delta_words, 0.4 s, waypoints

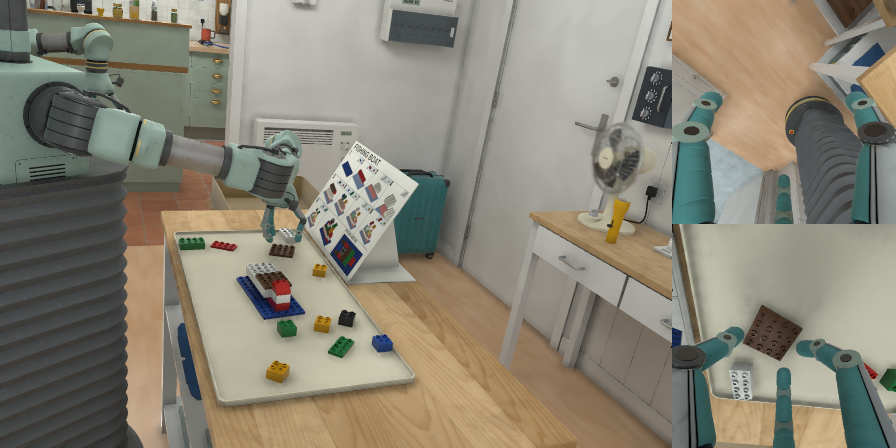R -90 595 1459, 0 100 0, -100 0 3, 55, tips 0 -58 147, 21 12 147, -21 12 147. L -668 419 1757, 0 100 0, 100 0 7, 142, tips 0 82 147, 71 -41 147, -71 -41 147. Base. Camera 648, 4 35 94, 99 -12 0

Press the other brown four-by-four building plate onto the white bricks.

R left 1 down 17 ccw 1 close 2t500500500i499499500m501499500 L right 0 B500500500
